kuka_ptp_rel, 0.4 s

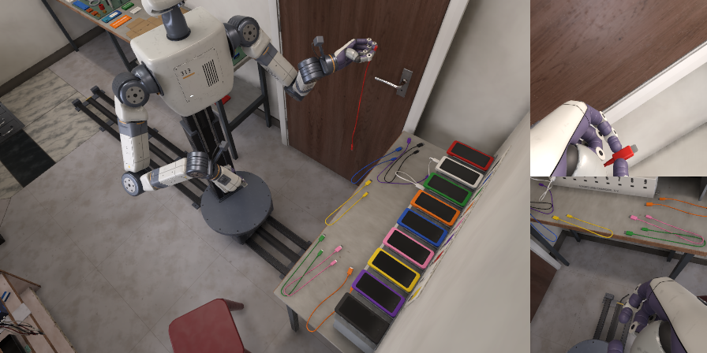R joints 15 27 -27 126 52 -96 55, 365 -64 1060, -51 44 -74, 86 21 -46, 11, tips 17 29 107, 17 66 108, 6 43 74, -10 40 66, -22 39 60. L joints 19 27 0 131 -56 -95 128, 470 484 1376, 82 57 7, 57 -82 0, 2, tips 18 -34 106, 19 -57 108, 6 -44 65, -10 -43 58, -22 -41 52. Torso joints 880. Base. Camera 1051 -301 2104, -49 25 -84, 59 80 -10

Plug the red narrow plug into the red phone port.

R: PTP_REL {A1 0.70, A2 -0.43, A3 -0.26, A4 -1.31, A5 0.06, A6 0.02, A7 -0.35}
R: GRIP(11.2)
L: PTP_REL {A1 0.35, A2 -0.10, A3 -0.25, A4 -1.40, A5 0.06, A6 0.48, A7 0.63}
L: GRIP(0.1)
SET_base({forward 39.6, left 8.6, turn_left 0.05})
